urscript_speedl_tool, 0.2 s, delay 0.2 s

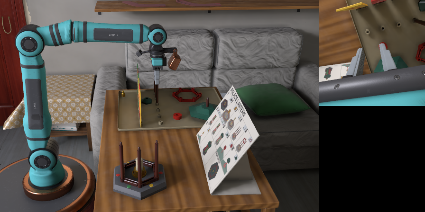R -8 696 1612, 1 100 -1, -9 1 100, 32. Base. Camera 931, 0 46 89, 100 0 0

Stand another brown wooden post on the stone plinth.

speedl(in_tool([-0.022, 0.243, 0.023, 0.00, 0.01, 0.00]), a=5)
rq_move(180)
set_base([0.000, 0.000, 0.00])
